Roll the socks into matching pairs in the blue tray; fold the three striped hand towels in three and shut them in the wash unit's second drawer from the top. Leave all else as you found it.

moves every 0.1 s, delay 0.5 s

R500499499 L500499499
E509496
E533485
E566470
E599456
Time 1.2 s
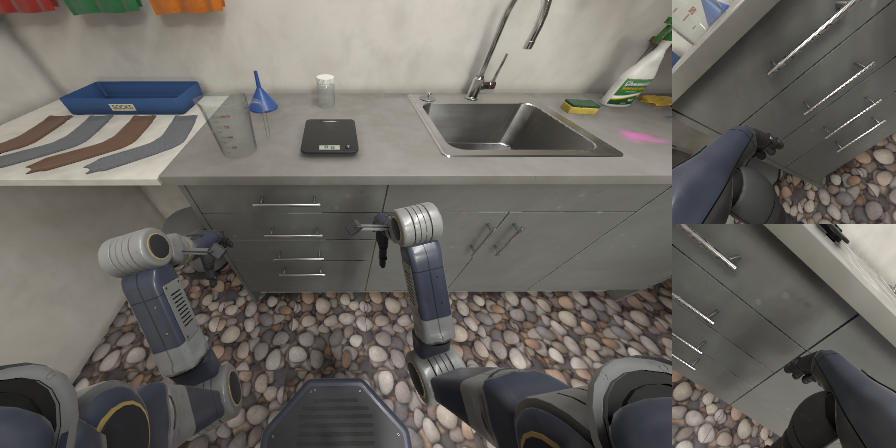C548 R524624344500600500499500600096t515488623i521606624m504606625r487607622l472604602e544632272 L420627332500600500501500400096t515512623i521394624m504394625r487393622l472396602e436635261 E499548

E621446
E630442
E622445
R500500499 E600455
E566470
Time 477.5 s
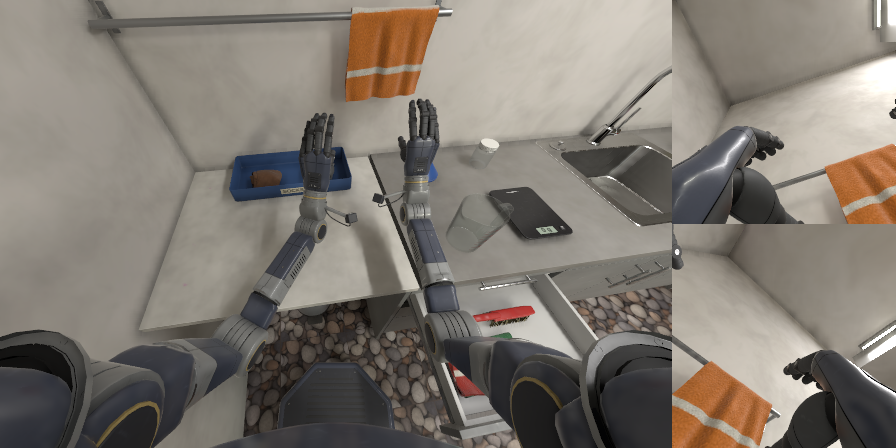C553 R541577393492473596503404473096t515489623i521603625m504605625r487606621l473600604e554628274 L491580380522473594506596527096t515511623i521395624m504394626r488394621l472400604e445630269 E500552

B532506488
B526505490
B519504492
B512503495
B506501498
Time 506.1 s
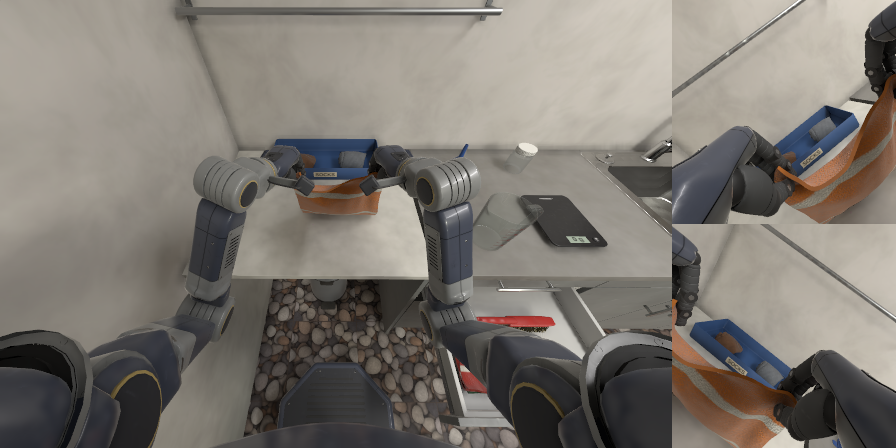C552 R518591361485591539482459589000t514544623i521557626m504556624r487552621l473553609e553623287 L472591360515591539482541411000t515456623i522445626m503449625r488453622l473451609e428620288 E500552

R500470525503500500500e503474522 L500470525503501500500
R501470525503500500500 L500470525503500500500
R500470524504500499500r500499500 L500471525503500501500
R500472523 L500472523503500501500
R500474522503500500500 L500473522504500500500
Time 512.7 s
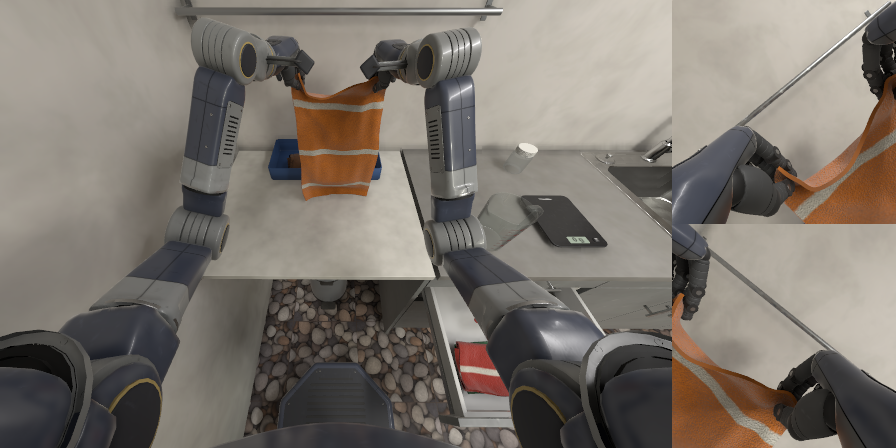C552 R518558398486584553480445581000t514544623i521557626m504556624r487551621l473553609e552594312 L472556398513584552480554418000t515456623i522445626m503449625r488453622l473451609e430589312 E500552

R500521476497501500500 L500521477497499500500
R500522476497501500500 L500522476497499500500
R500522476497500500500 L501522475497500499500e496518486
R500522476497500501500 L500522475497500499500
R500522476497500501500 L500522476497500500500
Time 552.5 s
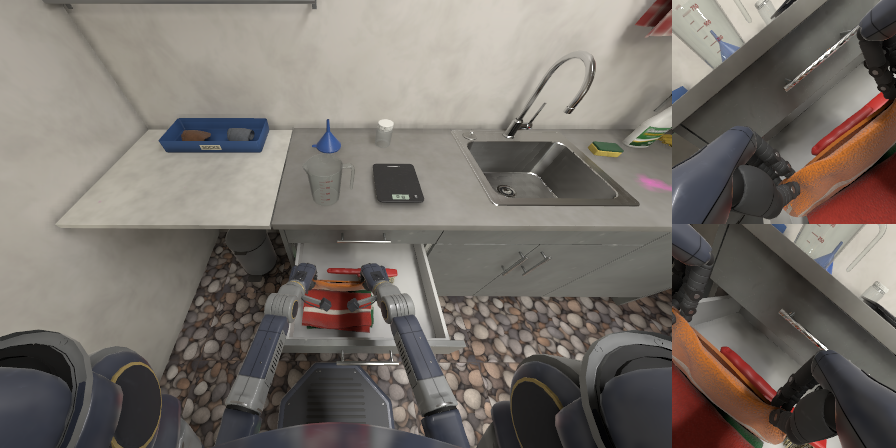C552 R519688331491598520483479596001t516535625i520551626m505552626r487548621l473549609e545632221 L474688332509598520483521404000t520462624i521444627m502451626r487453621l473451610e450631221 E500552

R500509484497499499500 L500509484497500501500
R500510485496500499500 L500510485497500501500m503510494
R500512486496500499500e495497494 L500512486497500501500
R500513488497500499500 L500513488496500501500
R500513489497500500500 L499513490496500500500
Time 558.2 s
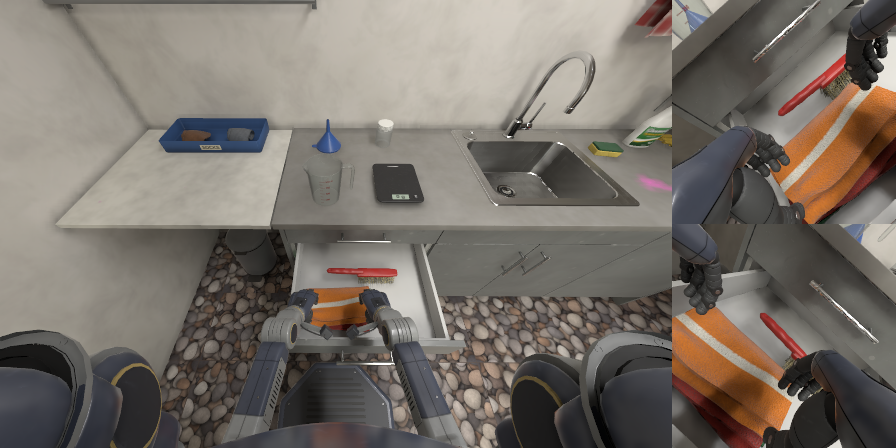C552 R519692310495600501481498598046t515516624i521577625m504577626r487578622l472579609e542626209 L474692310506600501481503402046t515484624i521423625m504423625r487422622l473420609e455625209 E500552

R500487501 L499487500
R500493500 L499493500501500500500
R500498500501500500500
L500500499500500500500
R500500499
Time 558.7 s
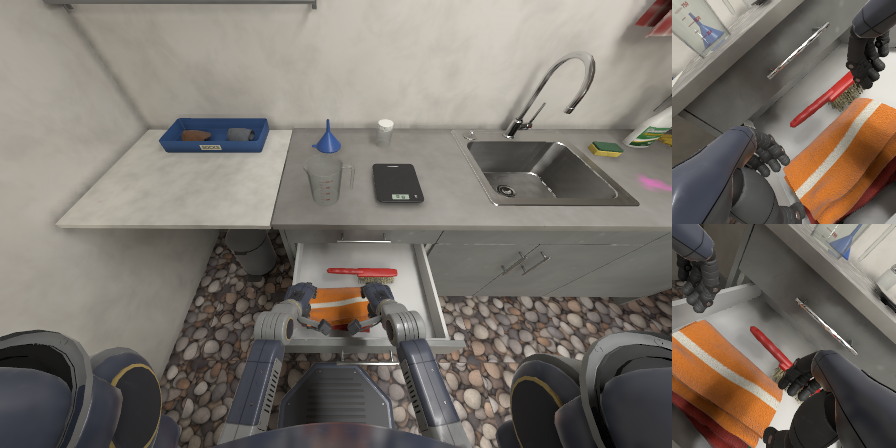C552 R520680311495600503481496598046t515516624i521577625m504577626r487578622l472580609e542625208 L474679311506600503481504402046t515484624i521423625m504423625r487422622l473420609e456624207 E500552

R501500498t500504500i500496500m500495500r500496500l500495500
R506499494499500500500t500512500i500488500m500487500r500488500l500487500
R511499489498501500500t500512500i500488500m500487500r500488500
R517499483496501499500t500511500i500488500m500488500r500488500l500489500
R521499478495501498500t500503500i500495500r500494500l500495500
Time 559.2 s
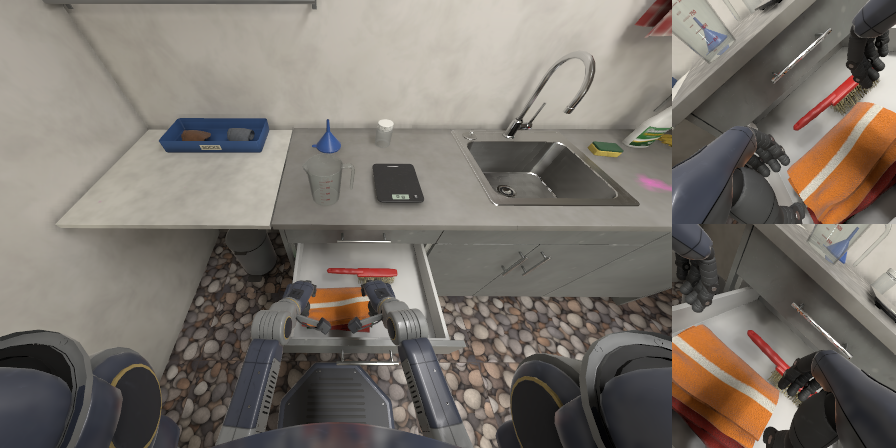C552 R520678311495600504481495598046t515516624i521577625m504577626r487578622l472580609e542625207 L474678311506600503481505402046t515484624i521423625m504423625r487422622l473420609e456624207 E500552

R524499474495502498500t500503500i500496500r500496500l500497500
R525499473495502498500t500503500i500498500
R525499473495502498500t500502499m500499499
R525500474494502498500t501509498i500495499m500498499
R524500474494502498500t500501500i500499500m500501500e497487487
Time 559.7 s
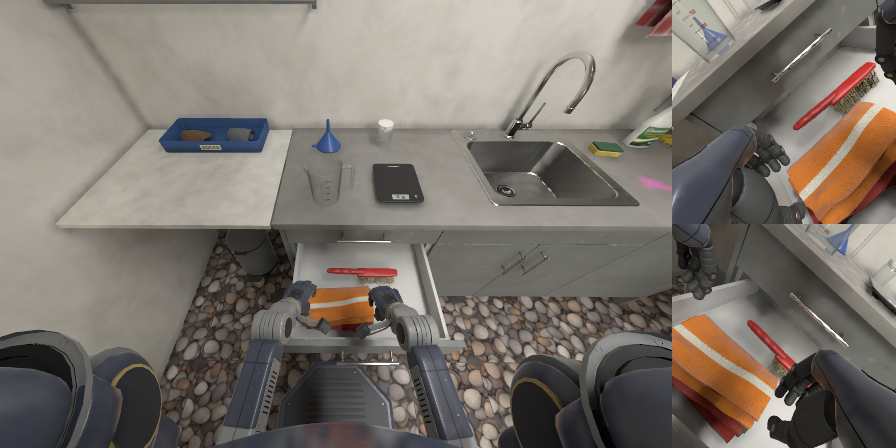C552 R526678305496600499482500598018t515529624i521563625m504562626r487563622l472565609e542623204 L474678311506600503481504402046t515484624i521423625m504423625r487422622l473420609e456624207 E500552

R523500474495502498500i500501500
R523502472495502498500
R524505471496502499500
R524508471496503499500 L500500500
R523510471496503499500
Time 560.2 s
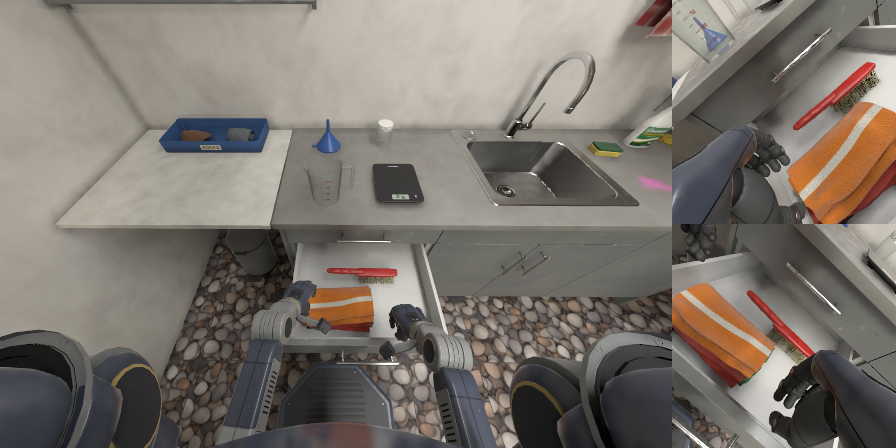C552 R541677289499599489487511598007t516536623i521558625m504559625r487561622l472563609e541614193 L474678311506600503481504402046t515484624i521423625m504423625r487422622l473420609e456624207 E500552

R521512474496502499500
R518514479496502498500
R512516486497502499500
R508516492498501499500
R506518495
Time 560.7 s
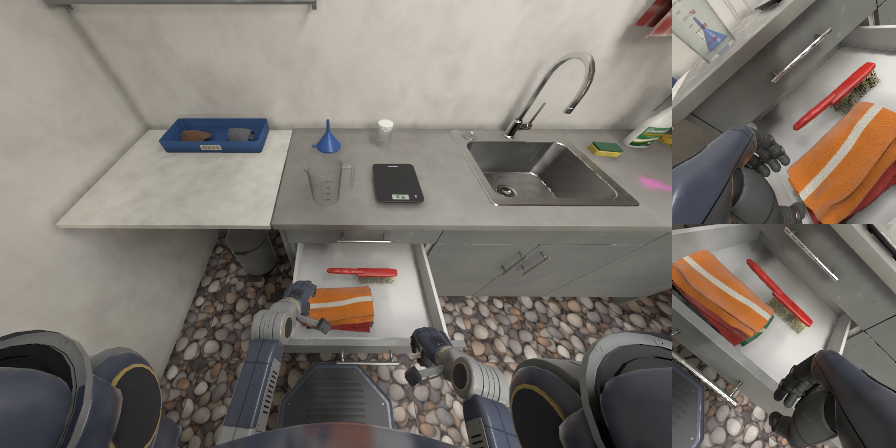C552 R554681273500598481492519598012t515533624i521560625m504561625r487561622l472563609e543605185 L474678311506600503481504402046t515484624i521423625m504423625r487422622l473420609e456624207 E500552

R505521497
R503524498
R502526498500501500500
R502527499
R501525499500500500500
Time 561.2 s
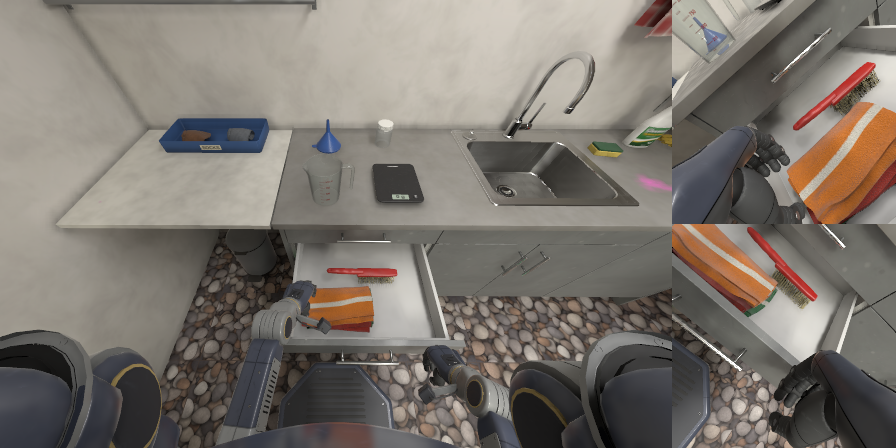C552 R560688266501597476494524597012t515533624i521560625m504561625r487561622l472563609e545603184 L474678311506600503481504402046t515484624i521423625m504423625r487422622l473420609e456624207 E500552

R501520499
R500514500
R500507500
hold
hold
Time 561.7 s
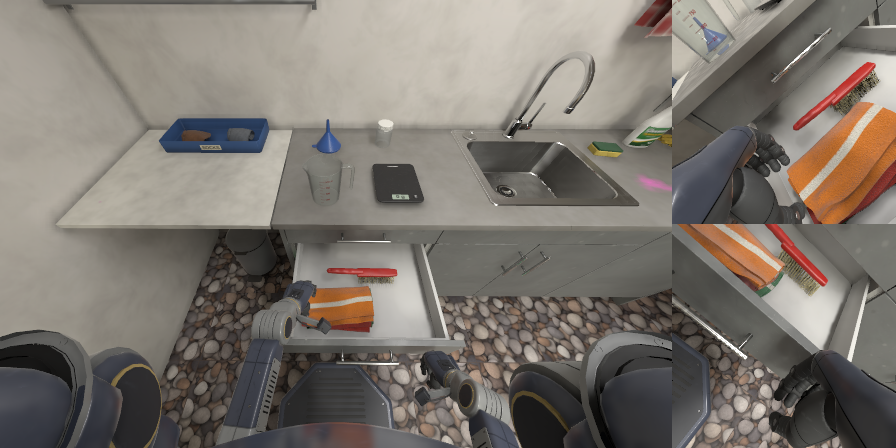C552 R562702265501597476495524597012t515533624i521560625m504561625r487561622l472563609e547608187 L474678311506600503481504402046t515484624i521423625m504423625r487422622l473420609e456624207 E500552

hold
R500500501
R500500503
R500501505
R499501506501500500500
R499501508
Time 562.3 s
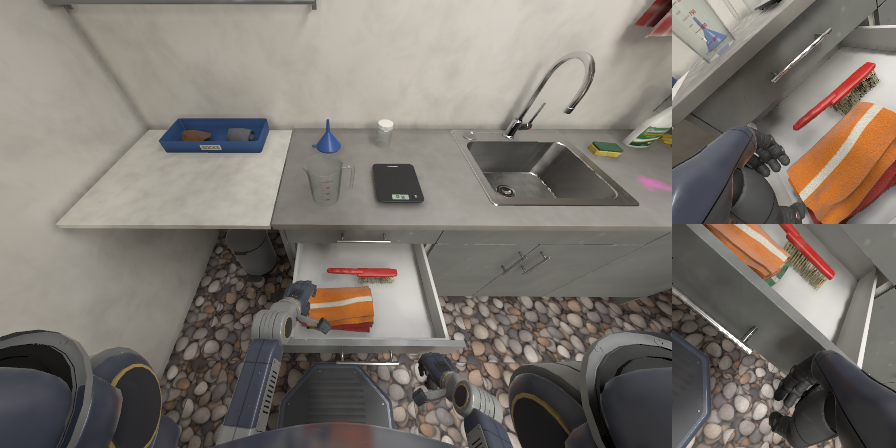C552 R562707265501597476495524597012t515533624i521560625m504561625r487561622l472563609e549610189 L474678311506600503481504402046t515484624i521423625m504423625r487422622l473420609e456624207 E500552

R499501510
R500501511
R500501512501500500500
R500500515502500500500
R500500518503500500500
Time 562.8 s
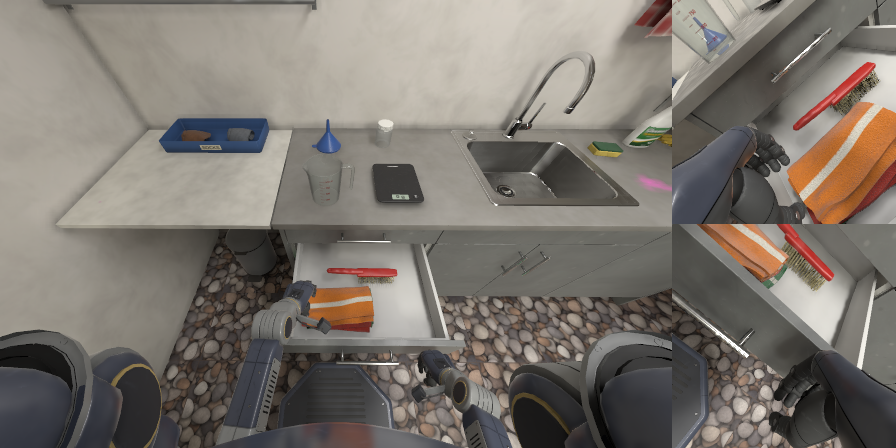C552 R562708267501597477495523597012t515533624i521560625m504561625r487561622l472563609e548611190 L474678311506600503481504402046t515484624i521423625m504423625r487422622l473420609e456624207 E500552

R500500521503500500500
R500500523502500500500
R500499525502500500500
R500499526503500500500
R500499528503500500500
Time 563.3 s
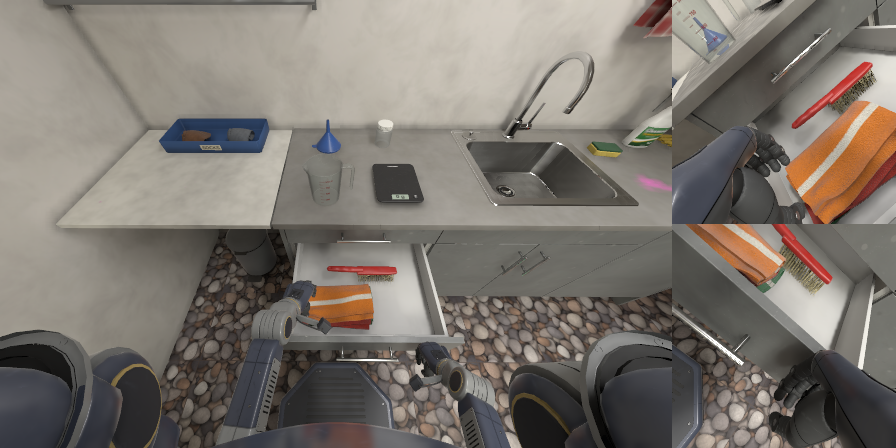C552 R562709273501598479495521598012t515533624i521560625m504560625r487561622l472563609e548615194 L474678311506600504481505402046t515484624i521423625m504423625r487422622l473420609e456624207 E500552

R500499529503500500500m500503500
R500499530503500500500
R500499530503500500500m500505501
R500499531503500500500
R500499531503500500500m500506502
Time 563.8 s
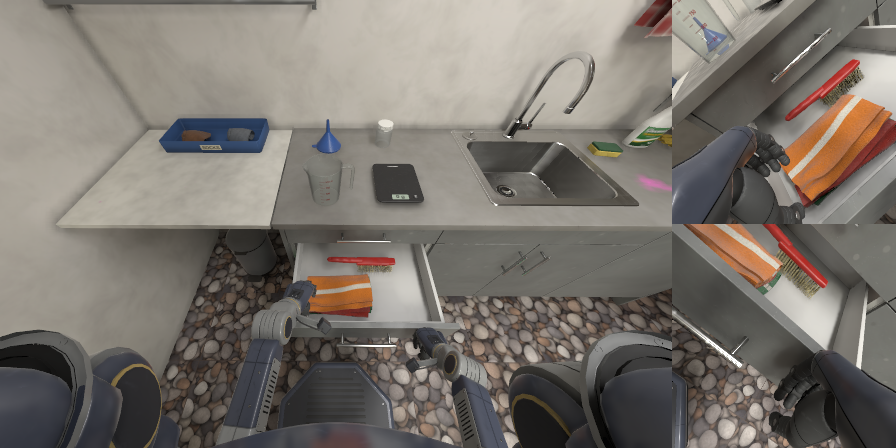C552 R562709285501599484495516599011t515533624i521560625m504558625r487561622l472563609e549620200 L474678311506600503481505402046t515484624i521423625m504423625r487422622l473420609e456624207 E500552

R500498531504499500500
R499498530m500506501
R499498529503500500500
R499498528504500500500m500506501
R499498527504500499500
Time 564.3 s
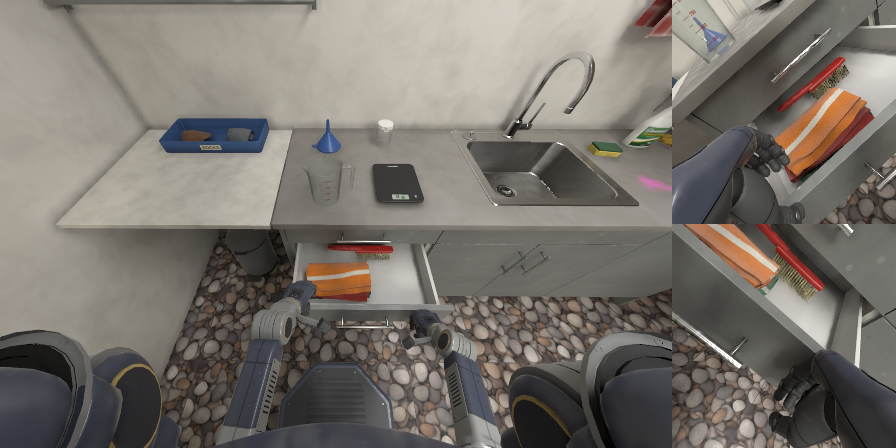C552 R562710300500599488495512599011t515533624i521560625m504558625r487561622l472563609e548627210 L474678311506600503481505402046t515484624i521423625m504423625r487422622l473420609e456624207 E500552

R499498527503500499500
R499498527503500500500m500504501
R500498526503499500500
R500498525503499500500
R499498525m500503501
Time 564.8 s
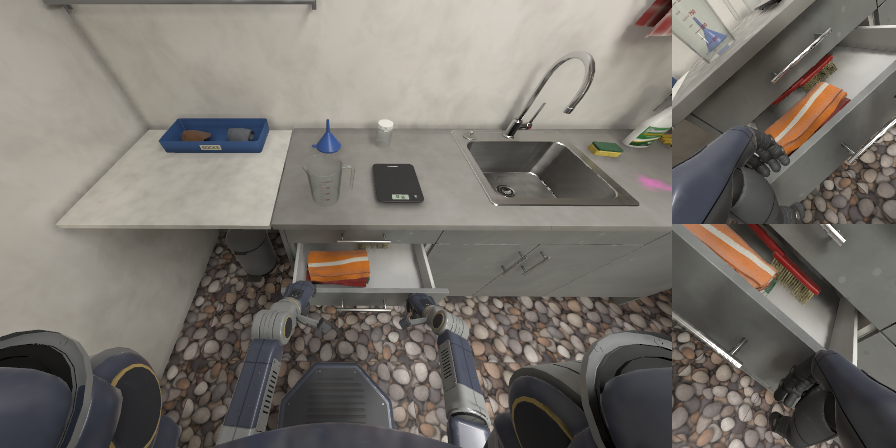C552 R562710315500600494495506600013t515533624i521560625m504561625r487561622l472563609e548632222 L474678311506600503481504402046t515484624i521423625m504423625r487422622l473420609e456624207 E500552

R499498525503500500500
R499498525
R499498525502500499500
R499498525503500499500
R499498524m500503500
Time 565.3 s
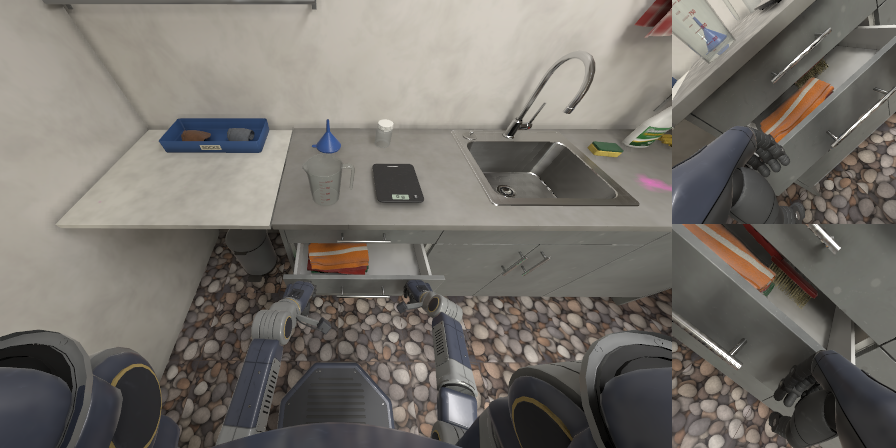C552 R562711327500600497495503600013t515533624i521560625m504561625r487561622l472563609e547634231 L474678311506600503481504402046t515484624i521423625m504423625r487422622l473420609e456624207 E500552

R499498524502500500500
R500498524503499500500
R500498524m499503501
R499498523502500500500
R499498523503500500500
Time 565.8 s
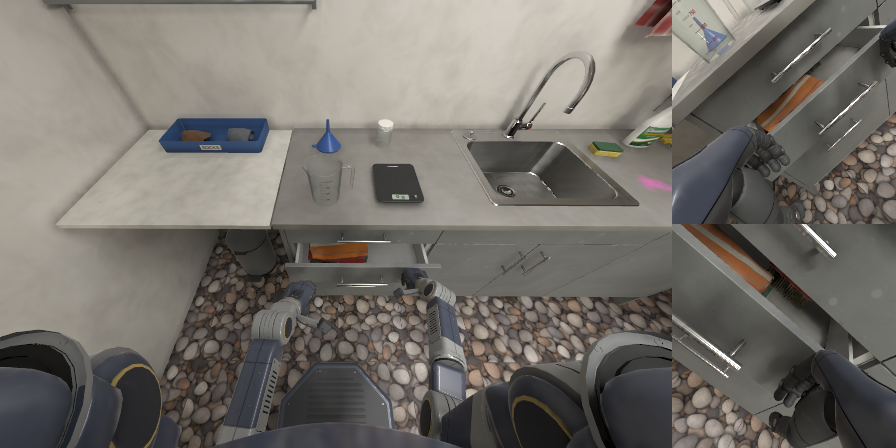C552 R562711339500600501495499600012t515533624i521560625m504561626r487561622l472563609e545636242 L474678311506600503481504402046t515484624i521423625m504423625r487422622l473420609e456624207 E500552

R500498521
R500498519502500499500
R500497515502500499500m500504501
R500497511
R500498507501500500500
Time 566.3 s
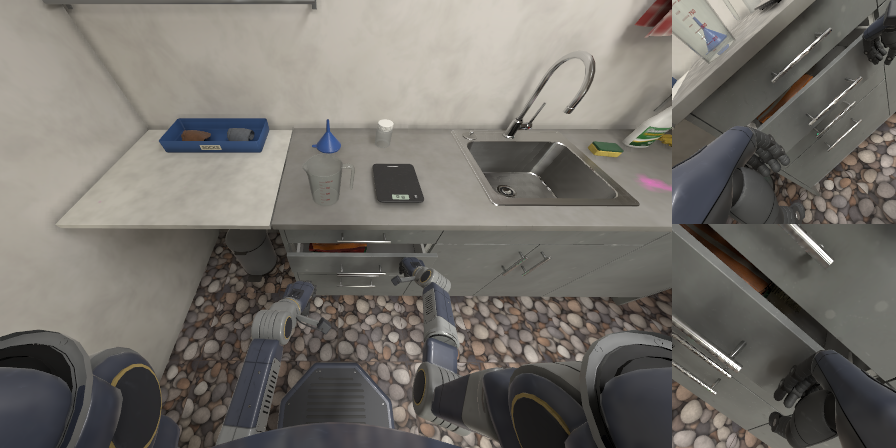C552 R562711351499600504495496600012t515533624i521560625m504560625r487561622l472563609e545635253 L474678311506600503481504402046t515484624i521423625m504423625r487422622l473420609e456624207 E500552

hold
Rm501503500
hold
hold
R499498503
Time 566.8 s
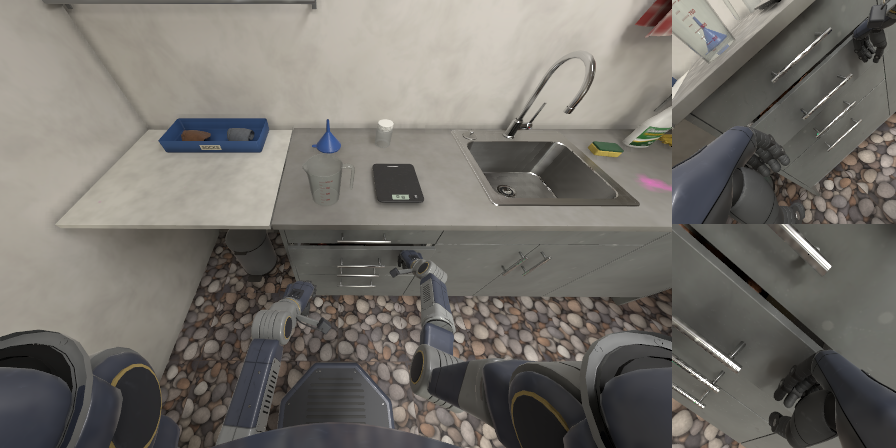C552 R562711358500600506495494600012t515533624i521560625m504561626r487561622l472563609e545634260 L474678311506600503481504402046t515484624i521423625m504423625r487422622l473420609e456624207 E500552

R499498505
R499498507
R499498508m500503501
R499498508
R499498507m499503501
R500498505
R500499504m500499500
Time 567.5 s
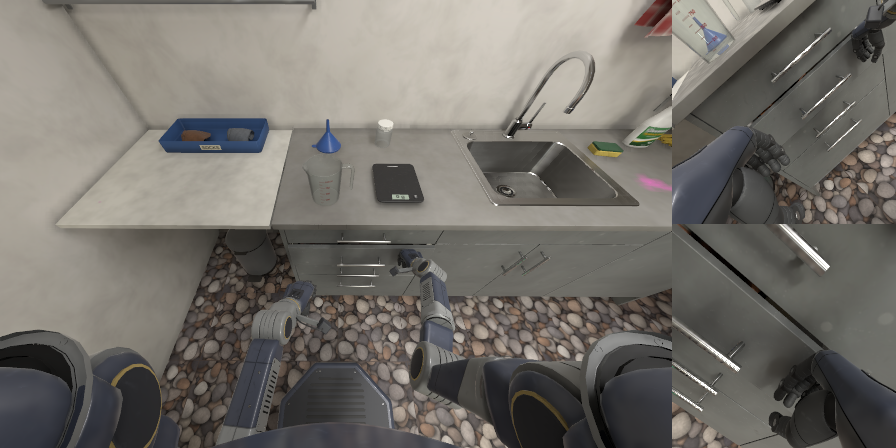C552 R562711360499600507495493600012t515533624i521560625m504560625r487561622l472563609e545634262 L474678311506600503481504402046t515484624i521423625m504423625r487422622l473420609e456624207 E500552

R500499503m500498499
R500499502
R499499502m500498500
R499500502
hold
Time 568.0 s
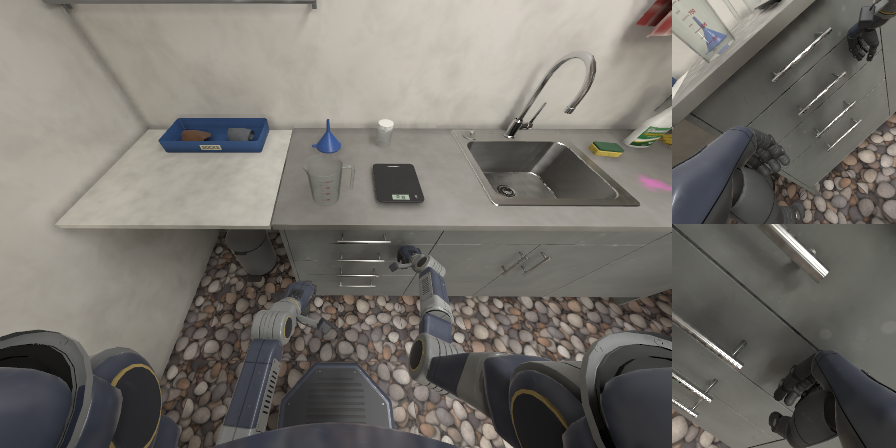C552 R563711363500600507495493600014t515533624i521560625m504563626r487561622l472563609e545633265 L474678310506600503481504402046t515484624i521423625m504423625r487422622l473420609e456624206 E500552

hold
R500499497t500498500i500502500m500504500r500502500l500502500
R500499494t500490500i500510500m500512500r500509500l500510500
R500498489t500482500i500518500m500516499r500518500l498518500
R500497486499500500500m500514500l500513500
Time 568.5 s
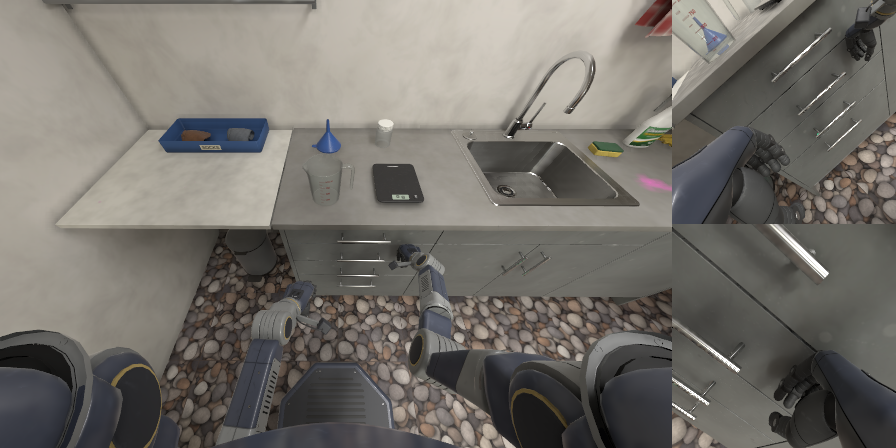C552 R562711365500600507495493600012t515533624i521560625m504559625r487561622l472563609e545632267 L474678310506600503481504402046t515484624i521423625m504423625r487422622l473420609e456624206 E500552

R499497484i500509500m500510500r500510500l501509500
R500497482
R500496480499500500500m500502500
R499495480
R499493479499499500500
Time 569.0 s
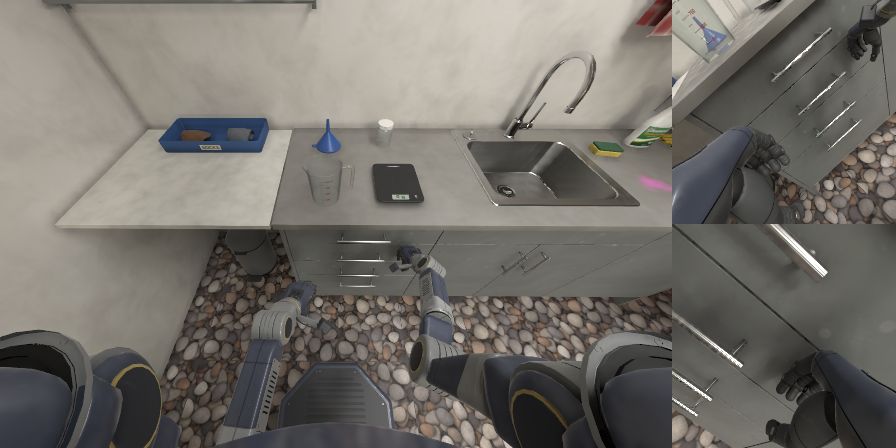C552 R562711362500600507495493600038t515520624i521574625m504572625r487574622l471577610e545633264 L474678310506600503481504402046t515484624i521423625m504423625r487422622l473420609e456624206 E500552

R499491478
R498489477500499500500
R497487477500499501500
R496484476499499501500
R496481475
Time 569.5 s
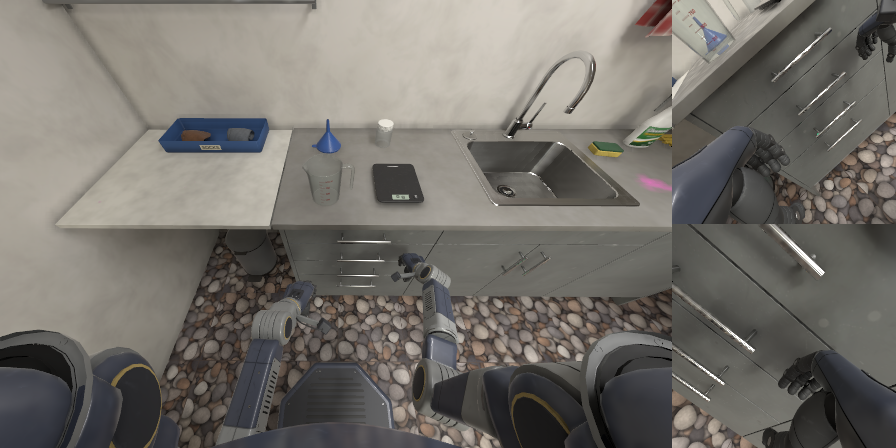C552 R562709352500600505495495600049t515514624i521579625m504579625r487580622l472582609e545635254 L474678310506600503481504402046t515484624i521423625m504423625r487422622l473420609e456624206 E500552

R495479474500498500500
R494477473
R494475472499499501500
R494474471499499501500
R494474473
